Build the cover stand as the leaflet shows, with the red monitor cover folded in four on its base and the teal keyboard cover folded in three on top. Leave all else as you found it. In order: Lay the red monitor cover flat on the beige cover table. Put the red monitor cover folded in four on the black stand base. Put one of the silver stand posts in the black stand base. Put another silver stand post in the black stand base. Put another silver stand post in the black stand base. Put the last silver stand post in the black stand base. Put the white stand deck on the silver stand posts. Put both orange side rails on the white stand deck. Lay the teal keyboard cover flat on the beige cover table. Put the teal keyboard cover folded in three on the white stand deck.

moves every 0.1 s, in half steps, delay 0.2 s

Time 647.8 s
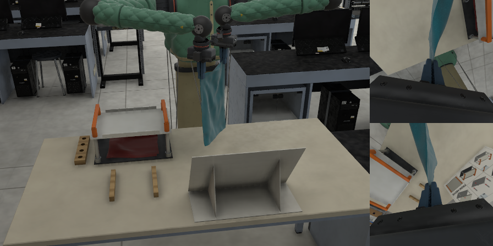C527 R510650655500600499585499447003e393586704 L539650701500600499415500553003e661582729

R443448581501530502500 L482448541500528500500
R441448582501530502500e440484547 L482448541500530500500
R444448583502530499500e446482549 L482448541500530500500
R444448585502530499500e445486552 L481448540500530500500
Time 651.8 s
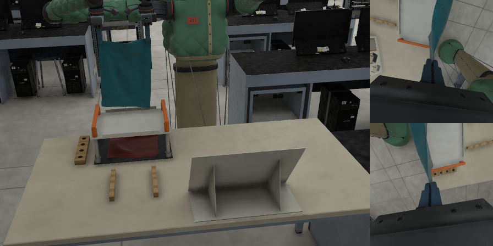C527 R398627706500600500511500401003e323607800 L452627712500600500489500599003e579567704

R502546481 L501548482
R504542470 L504542470
R506536460 L506536460
R510534454 L508536455e495530494
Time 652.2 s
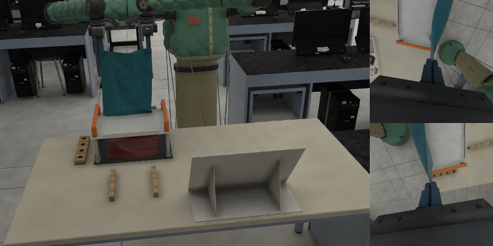C527 R398638703500600500511500401003e323608801 L452638709500600500489500599003e578574702

R512536448 L512538448e495530494
R510542445 L512542444e494538492
R510544440 L510546440e491542491
R509550439 L507550439e490544492
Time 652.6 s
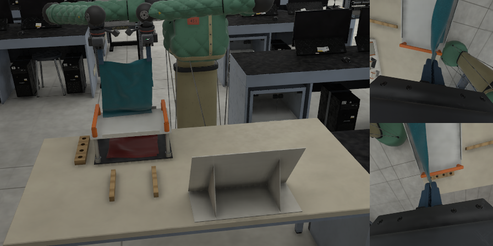C527 R399647693500600501511501401003e325606793 L453647699500600500489500599003e580579701

R508550437e519486436 L508550437e488544492
R509552434e522486433 L509554434e488548492
R509550434 L509550434e486548493
R510552436 L510552436e484548494
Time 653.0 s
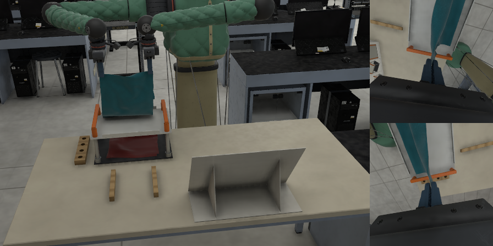C527 R400659679500600501511501401003e328604782 L455658685500600500489500599003e580587699

R509548439 L509550439e478544495
R511548442 L509550443e476542496
R508544455 L507546453
R505538472 L505540472
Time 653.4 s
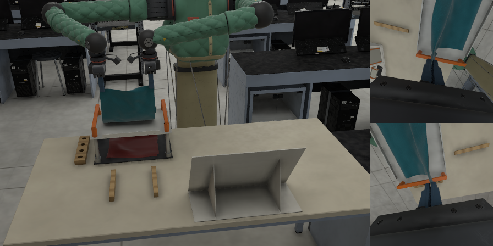C527 R402670664500600501511501401003e332602770 L456670670500600500489500599003e579595698

R501538497 L502538499
R500540524 L499538527
R498542549 L498544547
R496548563 L495550562e484534499
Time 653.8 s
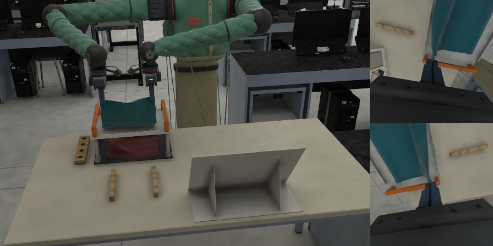C527 R402680657500600501511501401003e335603763 L457680664500600500489500599003e578601698

R493552567 L496552568
R493554567 L493552567
R496556568 L496556568e483538501
R496554568 L494556569
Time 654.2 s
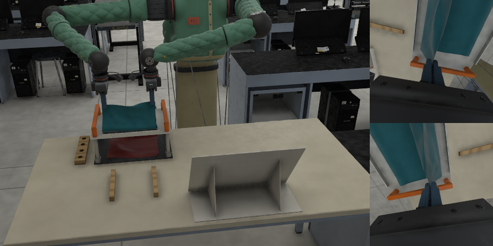C527 R401691669500600500511500401003e331607771 L456690675500600499489501599003e578605698

R496552568 L496554568
R494552569 L496552568e478536501
R495548566e491508524 L494548564
R494544560 L494544560
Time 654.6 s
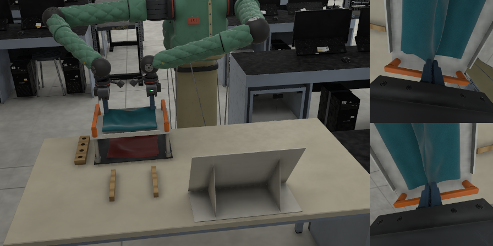C527 R400703683500600500511500401003e328610780 L454703689500600500489500599003e576612698

R497536550 L496536553
R498528538 L499530540
R501518526 L501518526
R501508517 L502508514
